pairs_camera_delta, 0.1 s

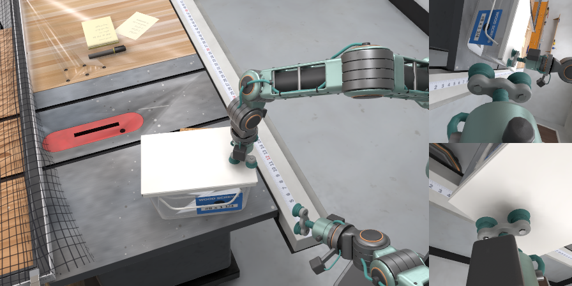R 78 51 1237, 2 65 76, -95 -23 23, 0. L 191 175 1040, -63 -21 75, -14 -92 -38, 40. Camera 1148, -3 -65 -76

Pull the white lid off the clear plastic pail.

R: position x=+0 y=+4 z=-3 rotation rx=+0.1 ry=+1.3 rz=+1.5 | L: position x=-7 y=+5 z=+18 rotation rx=+4.0 ry=-2.7 rz=+0.2
